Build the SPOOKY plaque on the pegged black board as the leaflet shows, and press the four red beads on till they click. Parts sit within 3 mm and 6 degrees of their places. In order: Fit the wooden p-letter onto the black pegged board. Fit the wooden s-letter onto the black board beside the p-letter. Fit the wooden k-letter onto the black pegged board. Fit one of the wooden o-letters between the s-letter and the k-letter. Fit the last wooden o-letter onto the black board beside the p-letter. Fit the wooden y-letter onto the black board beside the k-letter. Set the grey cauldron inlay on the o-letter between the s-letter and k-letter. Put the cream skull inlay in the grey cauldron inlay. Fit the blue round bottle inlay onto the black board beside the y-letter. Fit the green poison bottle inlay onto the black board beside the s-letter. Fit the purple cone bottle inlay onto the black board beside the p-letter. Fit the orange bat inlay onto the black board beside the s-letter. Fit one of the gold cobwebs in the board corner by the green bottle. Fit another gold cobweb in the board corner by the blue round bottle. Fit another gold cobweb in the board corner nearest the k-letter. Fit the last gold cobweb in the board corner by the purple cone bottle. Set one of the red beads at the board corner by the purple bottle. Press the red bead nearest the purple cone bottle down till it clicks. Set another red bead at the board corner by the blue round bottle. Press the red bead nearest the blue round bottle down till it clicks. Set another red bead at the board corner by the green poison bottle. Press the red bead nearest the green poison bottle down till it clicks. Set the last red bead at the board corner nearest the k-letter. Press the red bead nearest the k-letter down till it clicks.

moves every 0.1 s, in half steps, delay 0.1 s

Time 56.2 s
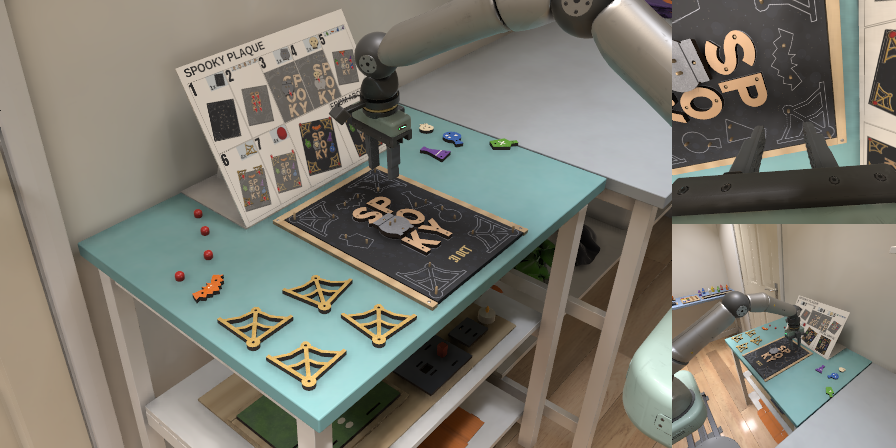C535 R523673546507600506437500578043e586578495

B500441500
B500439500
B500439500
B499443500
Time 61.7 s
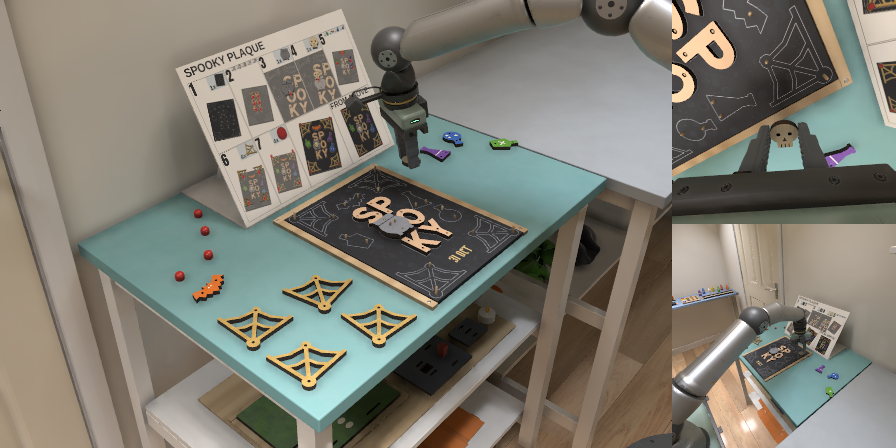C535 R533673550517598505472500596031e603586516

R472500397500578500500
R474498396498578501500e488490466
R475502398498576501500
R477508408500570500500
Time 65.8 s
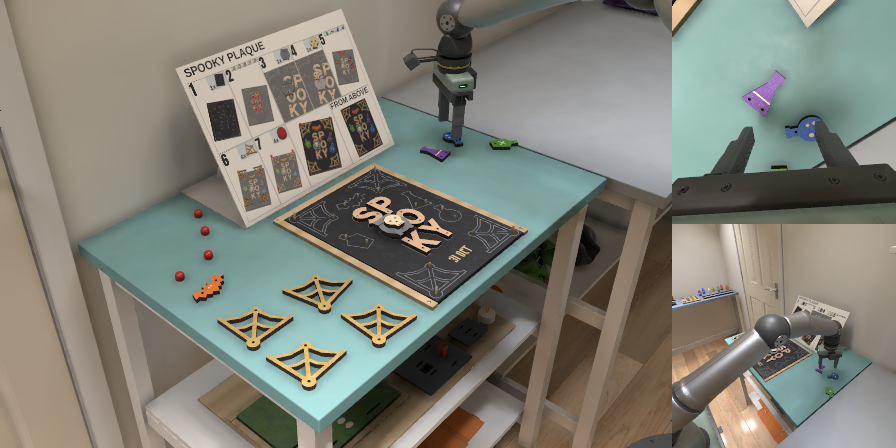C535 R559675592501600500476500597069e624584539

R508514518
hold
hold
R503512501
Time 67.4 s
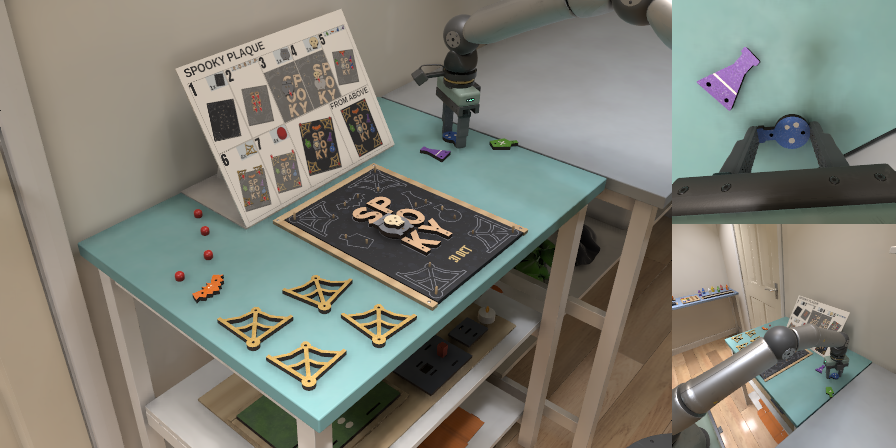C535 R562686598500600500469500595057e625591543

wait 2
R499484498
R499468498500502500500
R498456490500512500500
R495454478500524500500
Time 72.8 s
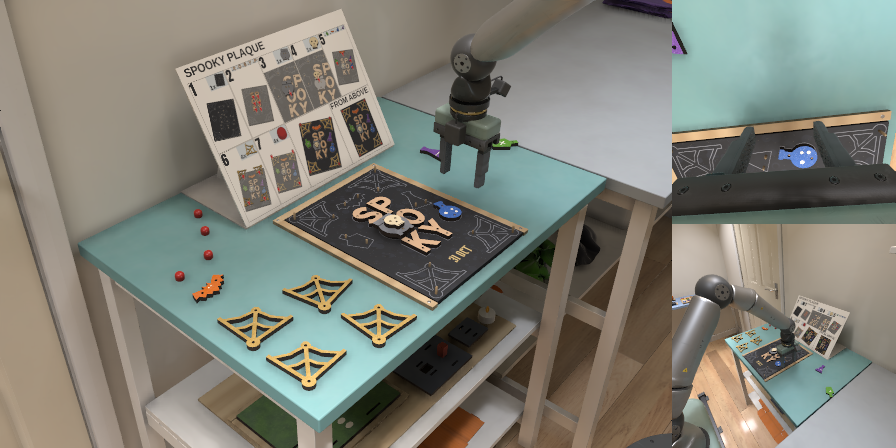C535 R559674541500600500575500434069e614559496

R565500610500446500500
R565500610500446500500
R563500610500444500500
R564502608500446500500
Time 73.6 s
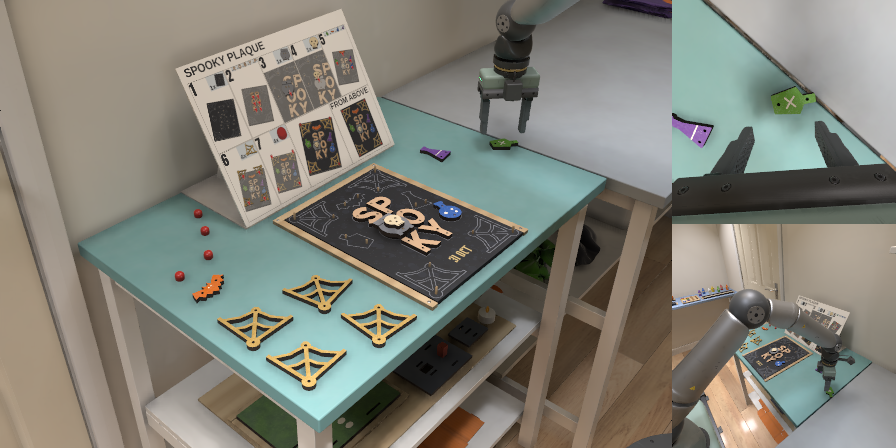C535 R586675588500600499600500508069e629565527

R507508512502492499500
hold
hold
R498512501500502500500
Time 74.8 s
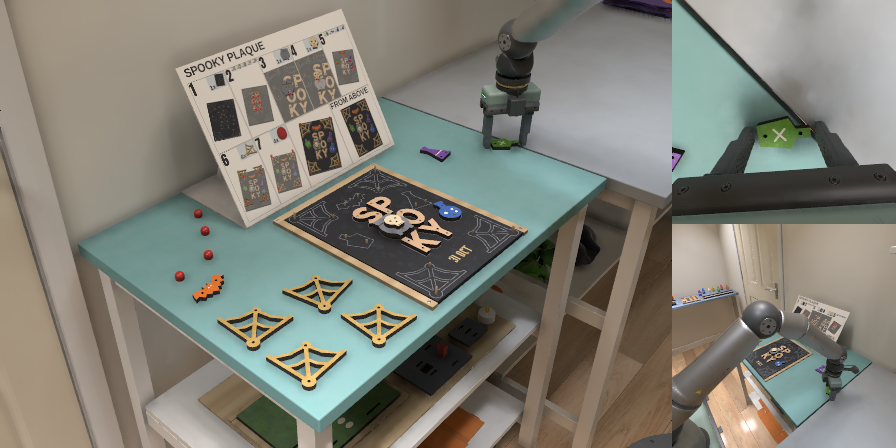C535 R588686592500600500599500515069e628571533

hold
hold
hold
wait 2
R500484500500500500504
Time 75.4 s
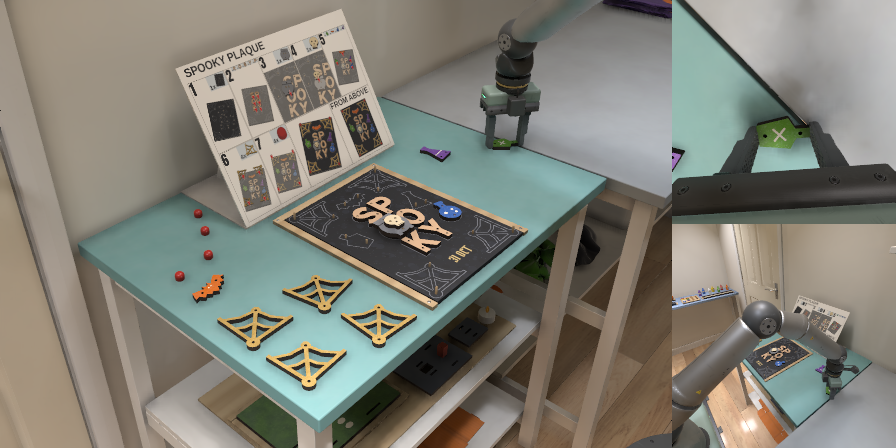C535 R588686592500600500599500515056e628571533

R497468499500498500500
R488456486500490500500
R473454470500476500500
R451462445500456500500
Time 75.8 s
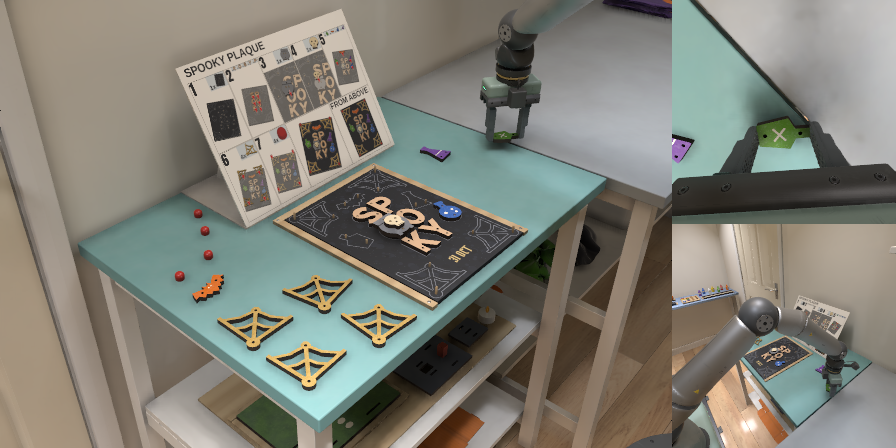C535 R587680591500600500598500519057e629568531

R429476423500438500500
R416488413500428500500
R415496410500424500500
R414500408500422500500
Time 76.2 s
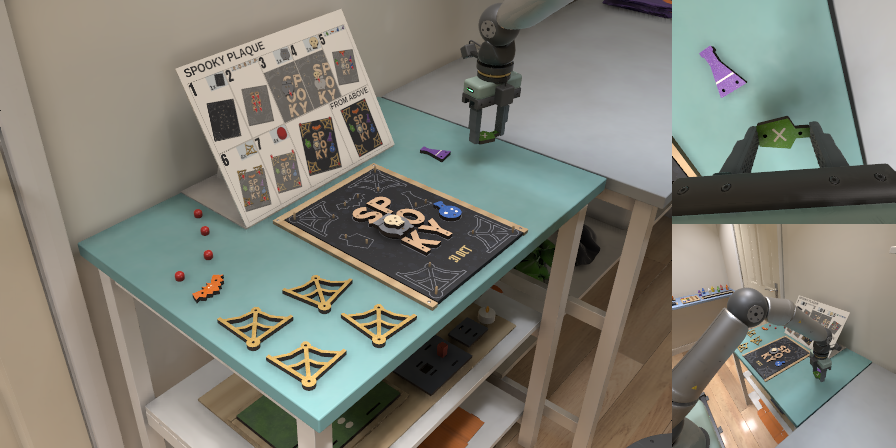C535 R573674575500600500581500559057e627564524

R414500408498422501500
R414502408498424501500
R414502408500424500500
R413500406500424500500
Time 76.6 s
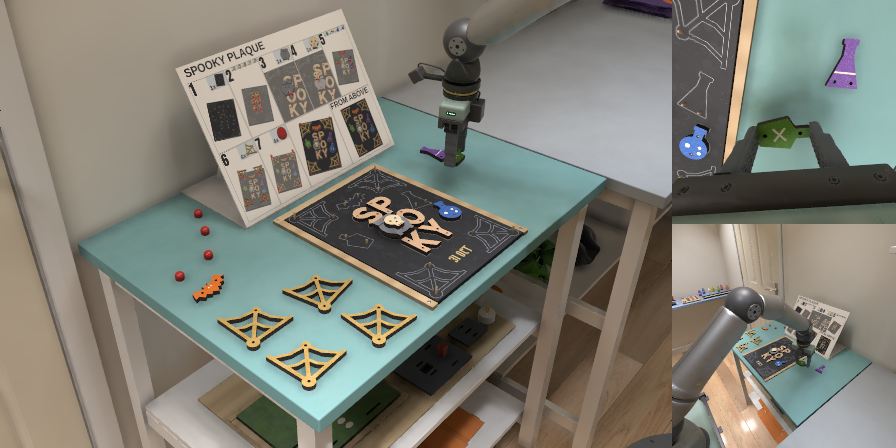C535 R554674555500600500533500594057e620565519

R414500408500424500500
R415500410501424502500
R414500408500424500500
R414500408500424500500
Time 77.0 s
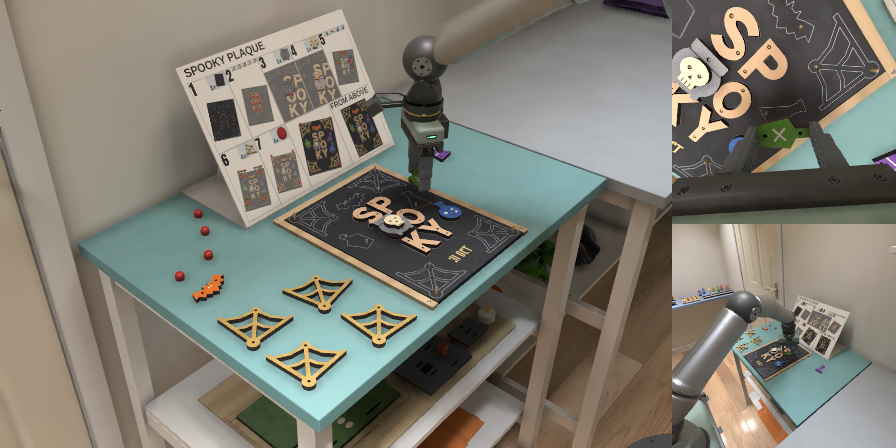C535 R535674534500600500474500597057e611571513

R414502408500424500500
R418506411501426502500
R422512417499432503500
R444522439498450501500
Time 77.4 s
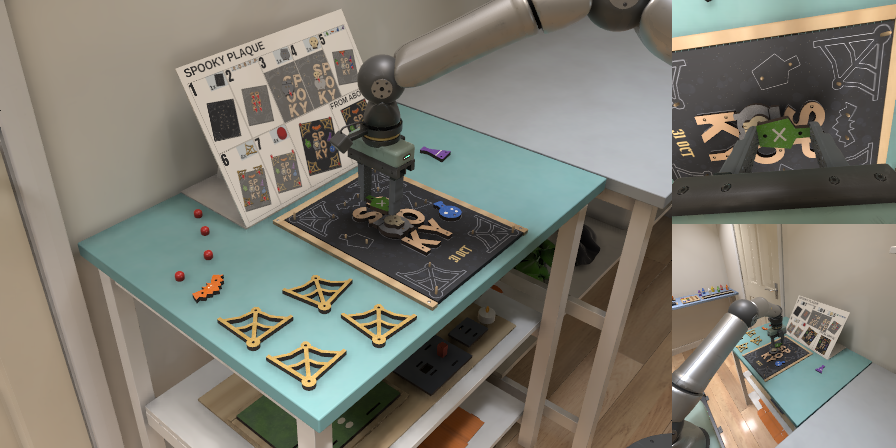C535 R516674513500600500425500566057e600582506

R465528463500468500500
R482524483501484502500
R496518495
R500510500
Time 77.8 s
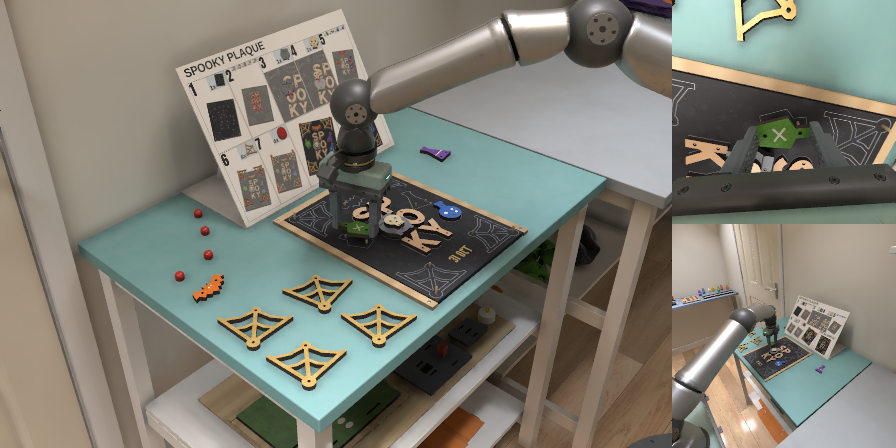C535 R507679504500600500409500542057e593592502

hold
hold
hold
R502502499
R502504499
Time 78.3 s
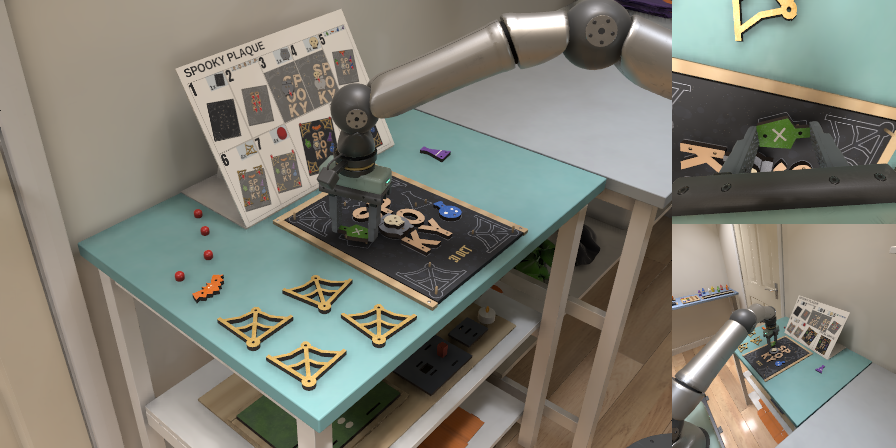C535 R507681504500600500409500542057e593593502

R500508500
R500512500
R500512500
R500510500
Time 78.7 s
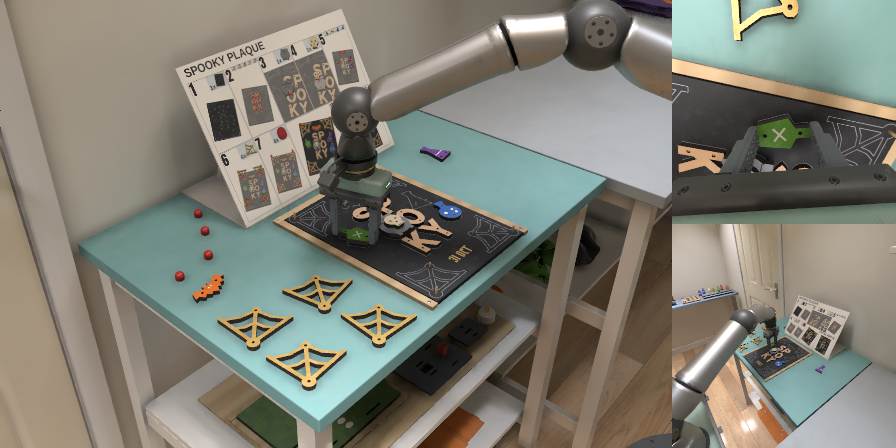C535 R507682504500600500410500543057e593593502

hold
hold
R500500500500500500511
hold
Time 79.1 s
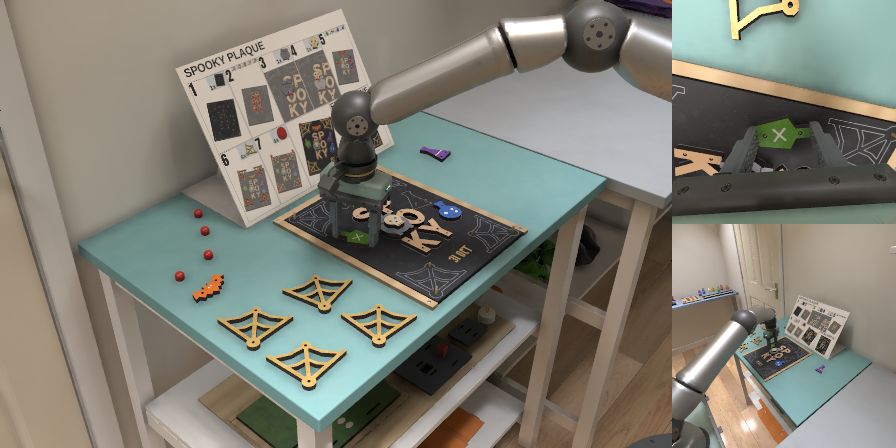C535 R507683504500600500409500543057e592594502

hold
hold
R500498500
R500484500
R502468504499500498500
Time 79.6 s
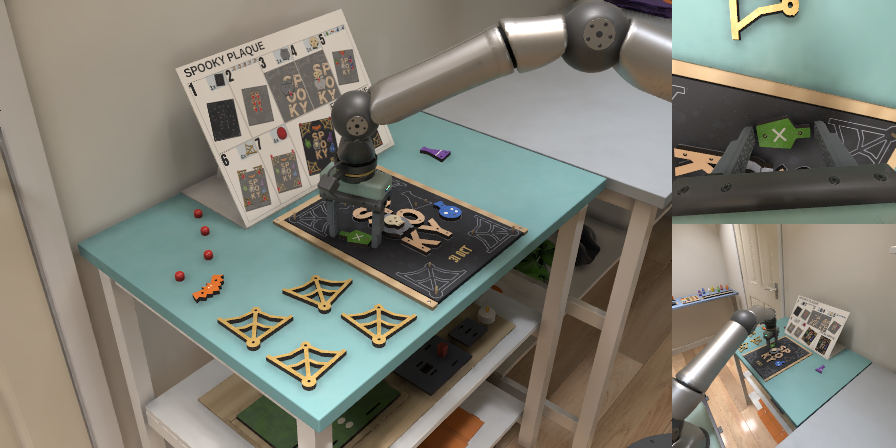C535 R507683504500600500409500543068e592594502

R509462516
R518464534e521474526
R535474563500504500500
R548484590500506500500
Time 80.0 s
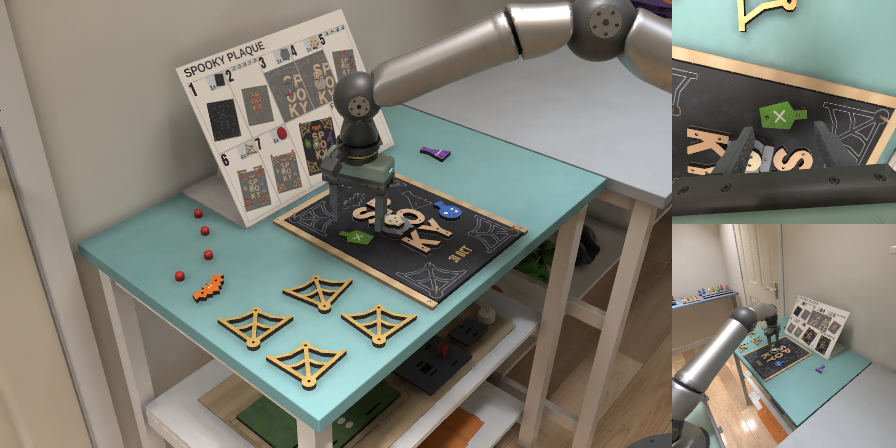C535 R509676507500600500409500543068e595590504

R555492603500506500500
R560496607500506500500
R560500609500506500500
R560500609500506500500
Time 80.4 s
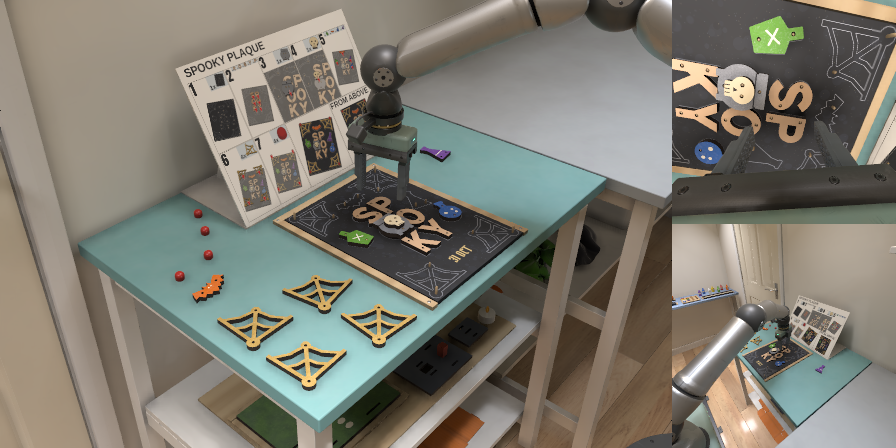C535 R521674529500600500412500547068e604583516

R558500608500506500500
R558500608500506500500
R560500609500506500500
R560500607500506500500
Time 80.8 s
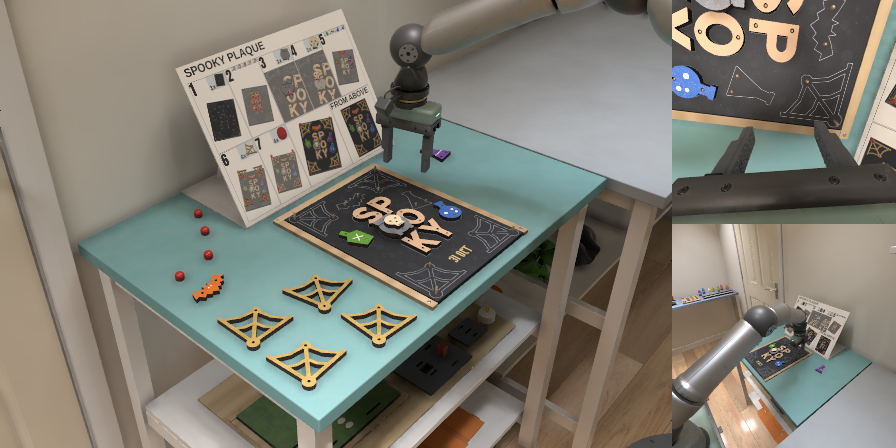C535 R534674554500600500414500551068e614581527

R556504604502506499500
R551510596501506497500
R538516571
R525520546500502500500
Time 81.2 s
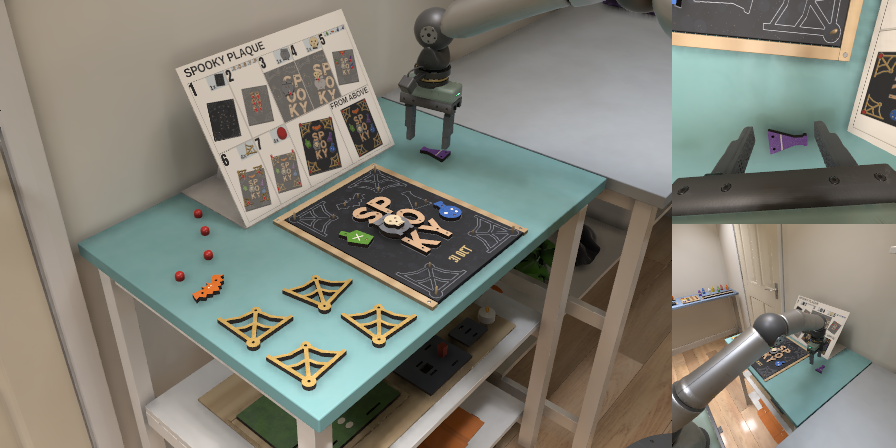C535 R546674577500600500416500555068e621584536

R513514521
hold
hold
R498498501
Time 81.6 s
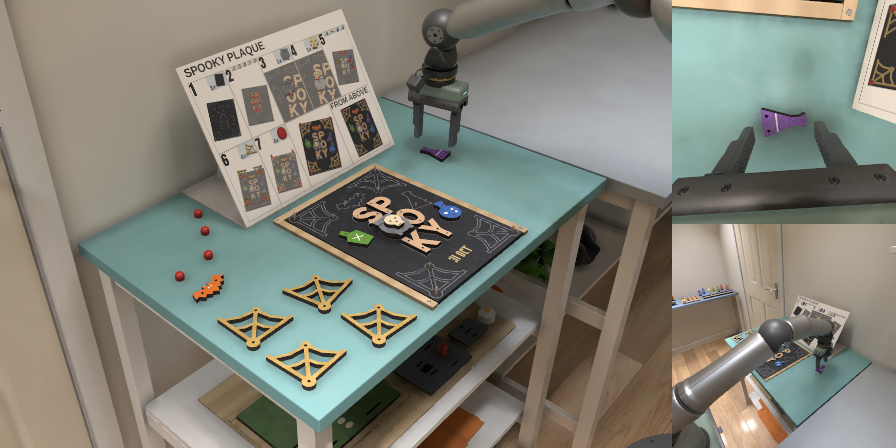C535 R550677583500600500417501555068e622587539

hold
R500500500
R500502500
R500514500
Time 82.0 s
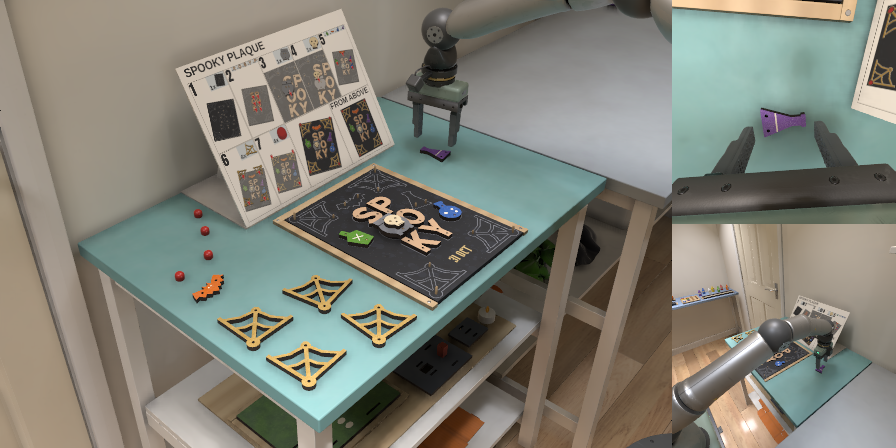C535 R550677583500600500417500555068e622587539

R502526499
R500532500
R500532500
R500524500
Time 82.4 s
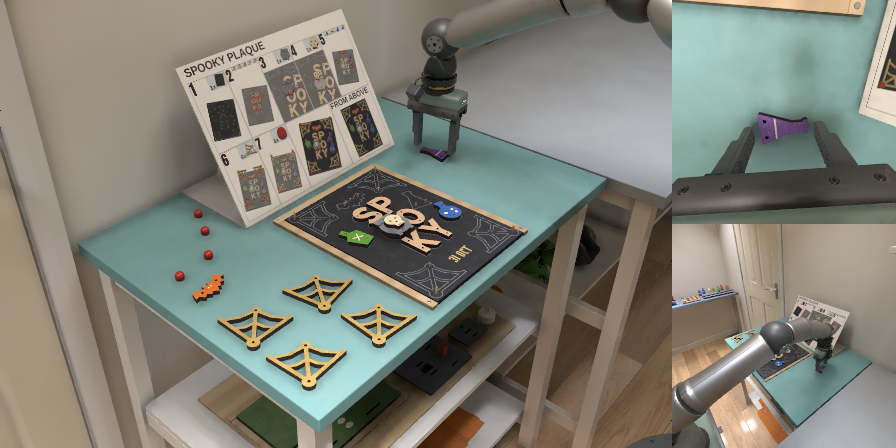C535 R550683583501600500417500556068e621589540

R500512500
R500506500
hold
R500500500
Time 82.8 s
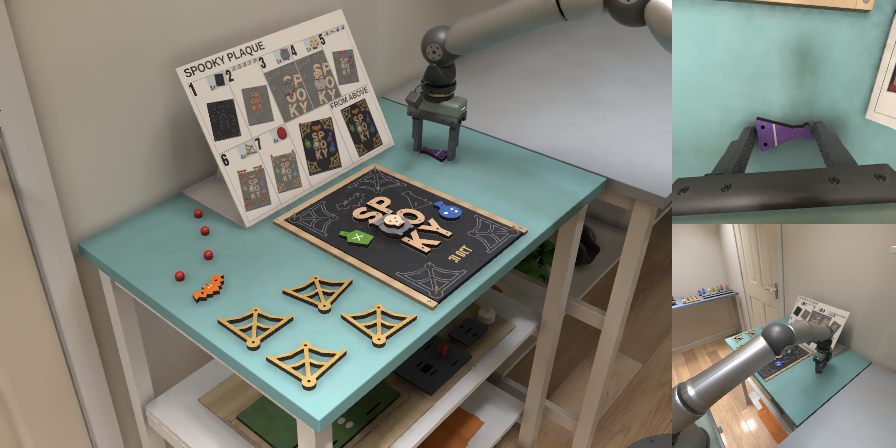C535 R550686583501600500417500555068e621591540

R500500500500500500481
hold
R500500500
hold
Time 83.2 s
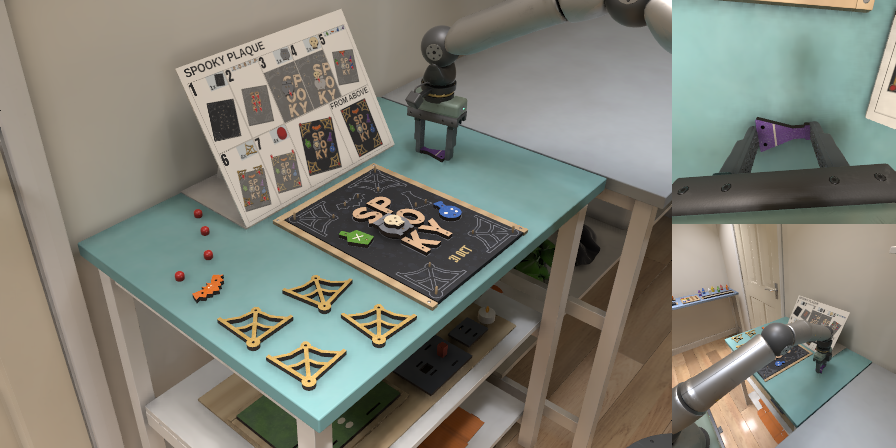C535 R550686583501600500417500555057e621591540

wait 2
R500484500
R499468498
R495456483500506500500
R488452462500512500500
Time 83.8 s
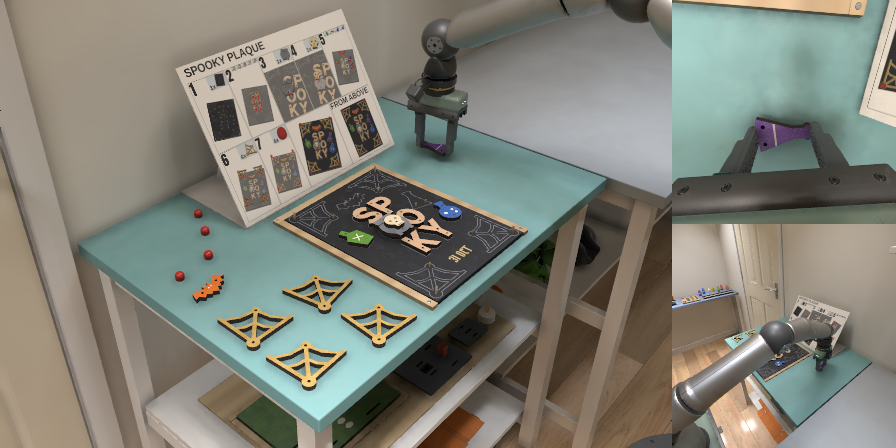C535 R550681582500600500417500556057e621589540

R477462429500520500500e499458470
R468476403500528500500
R464488387500532500500
R463496383500534500500
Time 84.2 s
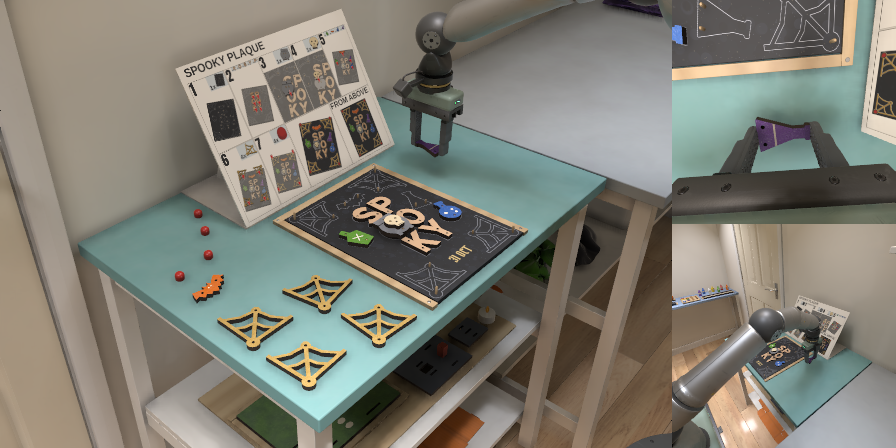C535 R544674565500600501428500570057e621580533

R464508387499534498500
R467518395499530498500
R475528419498522501500
R484534450498514501500
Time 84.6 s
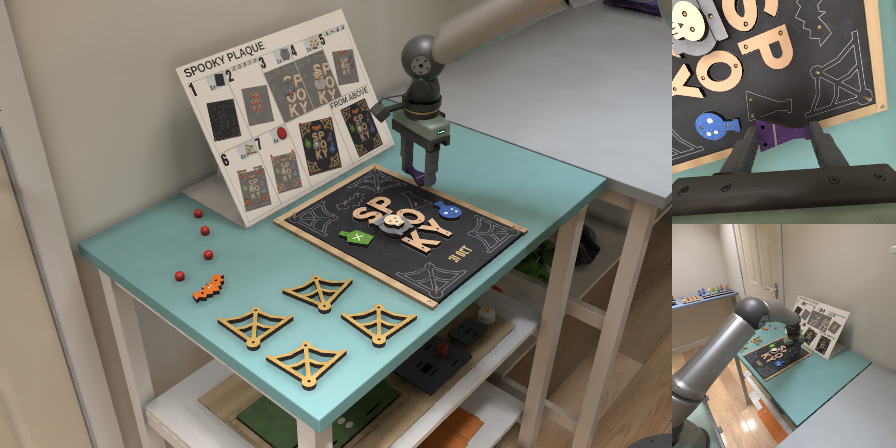C535 R537676540501600500447500585057e614574521

R493526477500508500500
hold
hold
hold
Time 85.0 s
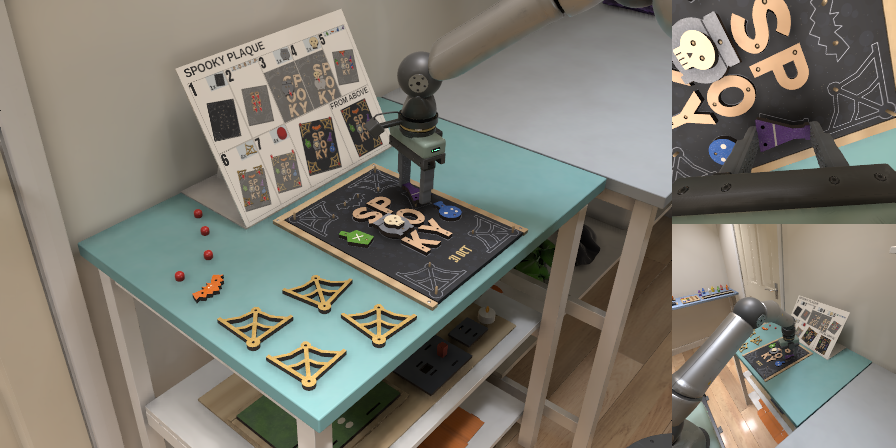C535 R535680536500600500452500587057e611576518

R500502500
R499506503
R499510503
R500512500
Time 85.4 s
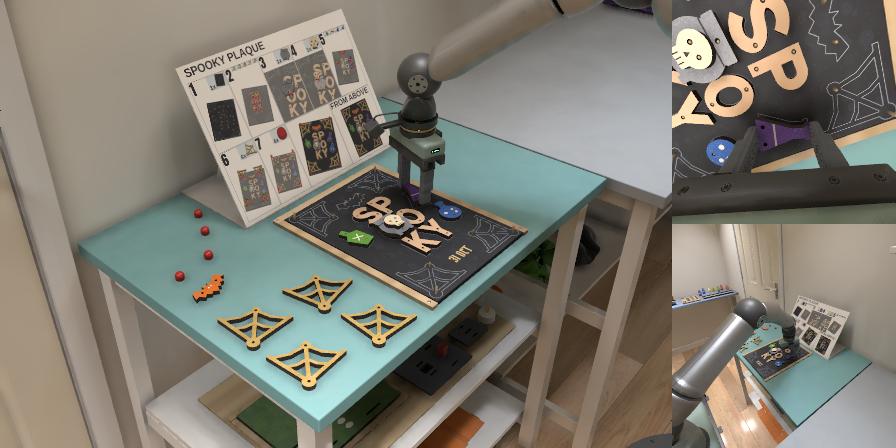C535 R535681536501600500451500587057e610576518

R500510500
R500510500
hold
hold
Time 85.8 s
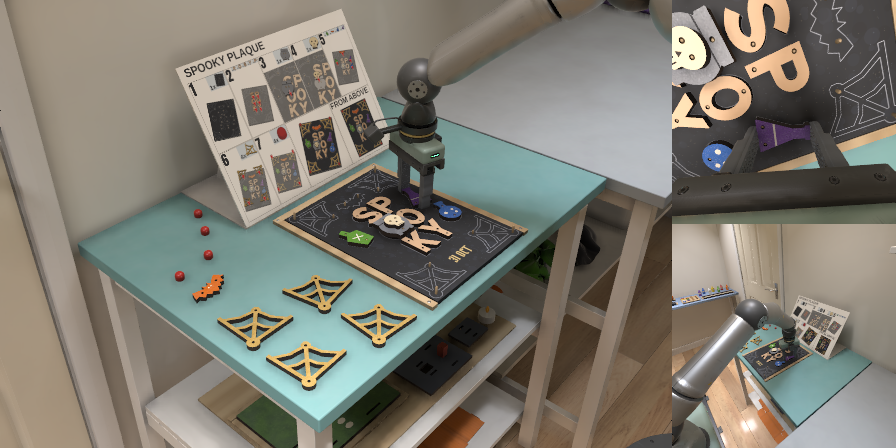C535 R535683536501600500451500587057e610577518

R500502500500500500511
hold
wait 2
R500498500
R500484500
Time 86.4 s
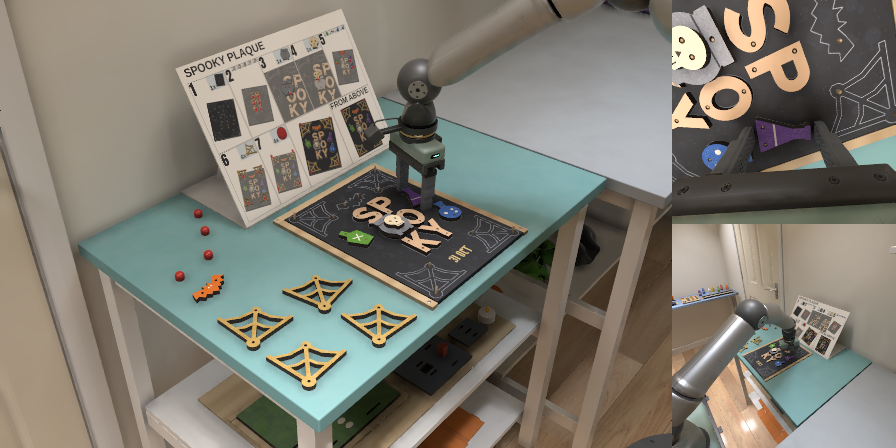C535 R535684536500600500451500587068e610577518

R499470503
R493462505500510500500
R487464510500522500500
R475472519500538500500
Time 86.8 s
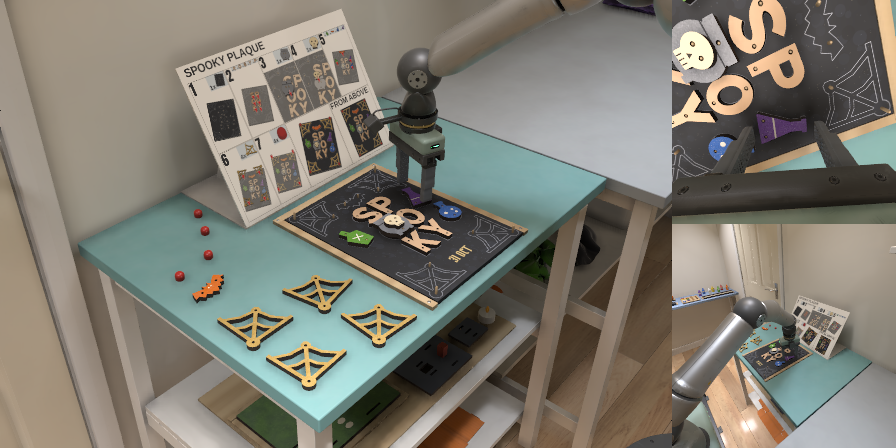C535 R535678537500600500454500589068e611575518

R466482527500556500514
R461494531500564500500
R459498532500568500500
R459500532500566500500
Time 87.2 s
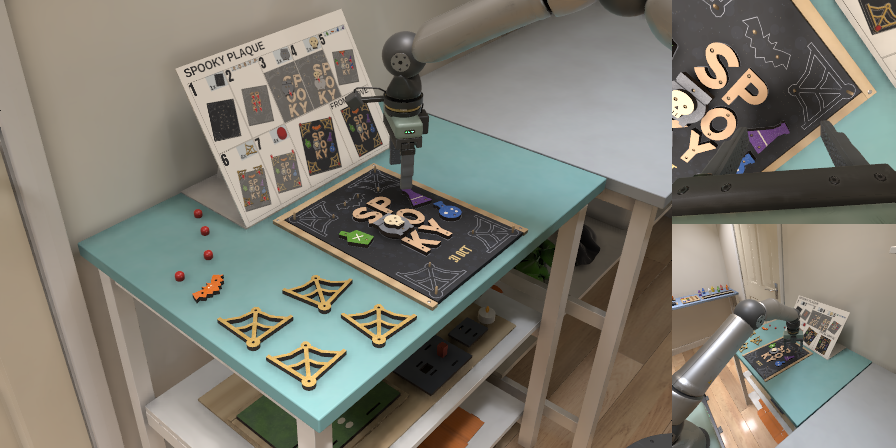C535 R528674542500600500491500600082e606580516

R462502529501560502500
R472502522501546502500
R484500513500528500500
R492500506500514500500
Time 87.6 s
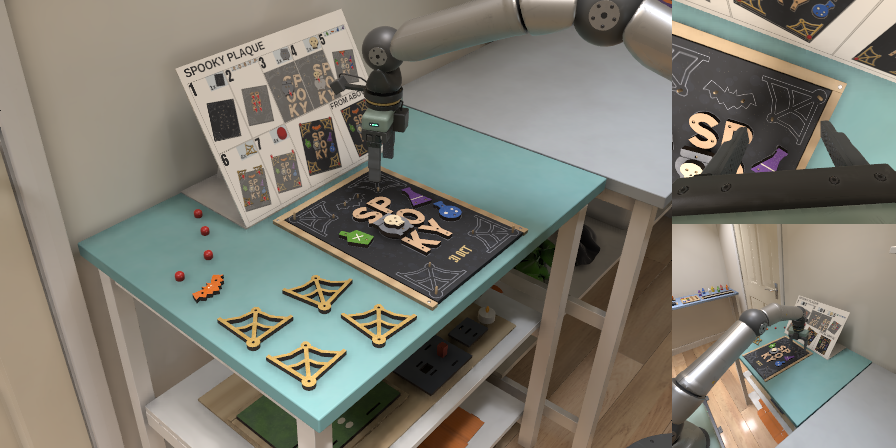C535 R520674548500600500536500593082e600590515

hold
hold
hold
B500502500
B500509500
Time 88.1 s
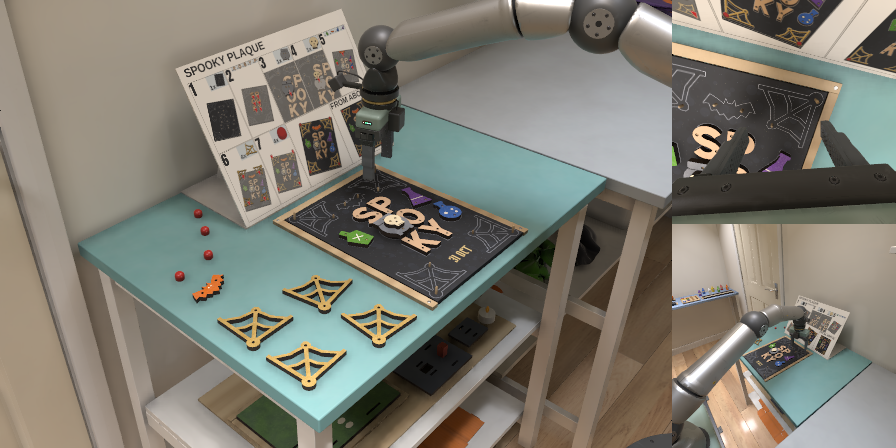C535 R519674549500600500541500591082e599592515

B500518500
B500528500
B500537501
B501545501
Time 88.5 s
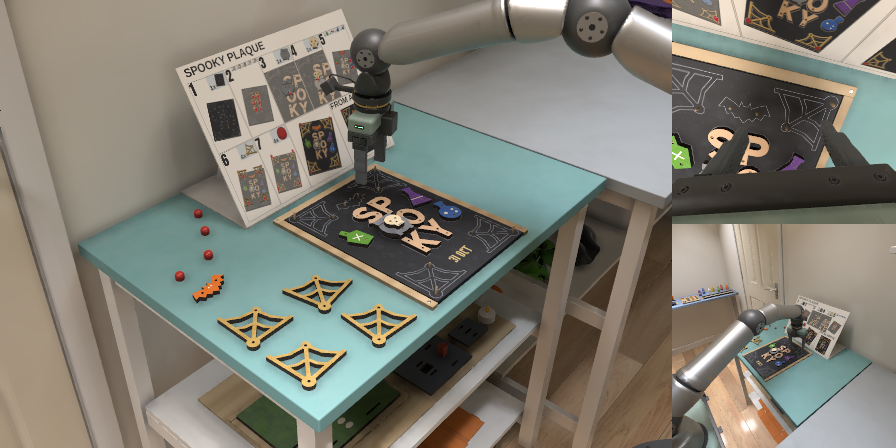C535 R514674544500600500541500591082e594592510

B501551500
B500557500
B500561501
B501565501
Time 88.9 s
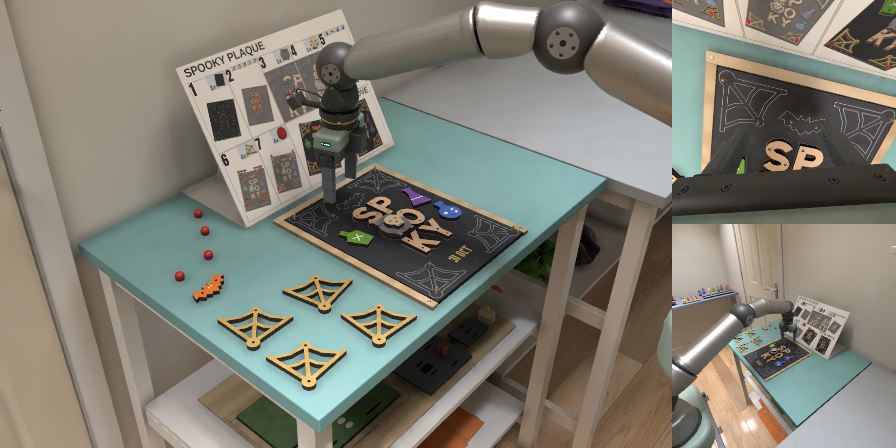C535 R499674527500600500541500591082e579592493

B501566501
B500566500
B501565500
B501563501
